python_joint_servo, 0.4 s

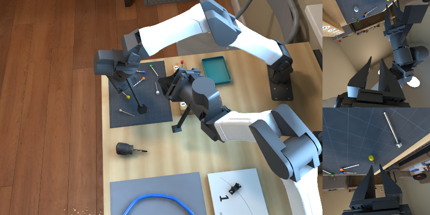R joints 14 49 59 53 119 55, 584 -225 24, 40 -41 -82, 72 69 1, 18. L joints 52 30 109 -47 85 -33, 436 -169 136, 54 -84 -5, 72 43 54, 25. Camera 364 576 1045, 7 -58 -81, -100 -4 -5
right.servo_j([0.240, 0.857, 1.027, 0.919, 2.080, 0.964])
right.gripper.move(0.018)
left.servo_j([0.911, 0.528, 1.910, -0.815, 1.488, -0.580])
left.gripper.move(0.025)

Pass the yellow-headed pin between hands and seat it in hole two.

right.servo_j([0.240, 0.865, 1.044, 0.908, 2.077, 0.955])
